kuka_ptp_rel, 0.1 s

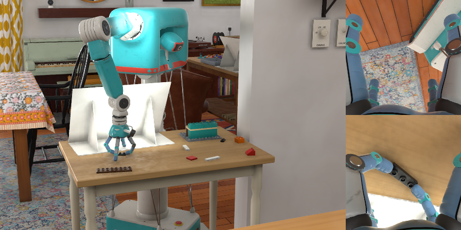R joints 36 93 -111 113 -141 22 42, 137 -524 745, -1 0 -100, -94 -35 1, 40, tips 0 -28 112, 95 0 110, 0 26 111, -93 0 112. L joints -38 7 2 47 64 -14 97, -132 349 475, 7 -3 -100, 97 -22 8, 126, tips 0 73 123, 73 0 123, 0 -73 123, -73 0 123. Torso joints 513. Base. Camera 1118 -2085 1339, -42 88 -23, 90 43 0

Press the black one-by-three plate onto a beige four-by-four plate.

R: GRIP(24.4)
R: SET_thumb({thumb_x 0.0, thumb_y -0.3, thumb_z -1.2})
R: SET_index({index_x -1.4, index_y 0.0, index_z 1.2})
R: SET_middle({middle_x 0.0, middle_y -0.9, middle_z -1.3})
R: SET_ring({ring_x 1.8, ring_y 0.0, ring_z 0.9})
